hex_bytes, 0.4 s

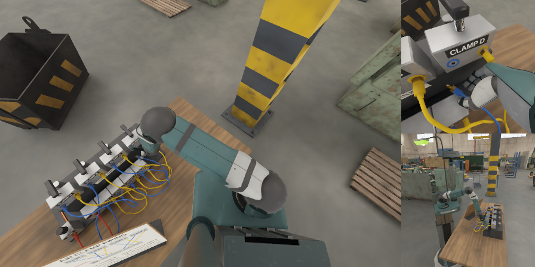R -354 874 295, -53 76 -39, 1 46 89, 29, tips 15 25 124, 21 68 125, 4 70 125. Base. Head 3 63. Camera 1812, 0 89 46, 100 0 0

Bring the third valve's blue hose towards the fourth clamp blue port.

6F69BD6736A673F70EB5780080080080080080080E7F08027E380082E800800
